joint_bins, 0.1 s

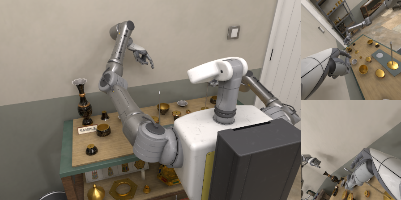R joints 33 55 -8 81 134 -58 24, 691 -310 991, -17 99 0, 99 17 0, 12, tips 16 31 122, 18 71 124, 7 47 80, -11 43 71. L joints 90 32 -27 54 95 -106 -45, 738 109 1131, 0 0 -100, 5 100 0, 0, tips 27 -85 102, 31 -118 131, 6 -43 71, -11 -41 63. Torso joints 606. Base. Camera -466 381 1593, 85 -23 -48, -27 -96 -3

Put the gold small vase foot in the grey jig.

128 128 128 128 128 128 128 11 128 128 128 128 128 128 128 128 128 128 128 128 128 128 128 128 128 128 128 0 128 128 128 128 128 128 128 128 128 128 128 128 128 128 128 128
